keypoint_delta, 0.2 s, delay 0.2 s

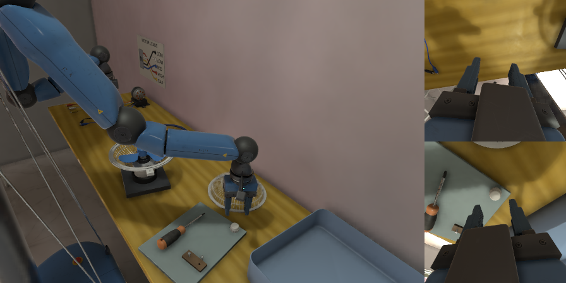R 110 619 650, 0 100 0, 100 0 8, 51. L -428 500 1157, 6 100 5, 25 3 -97, 55. Base. Camera 718, 3 50 87, 100 -5 0

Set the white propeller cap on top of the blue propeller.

R500518500 L500517500 B500500500
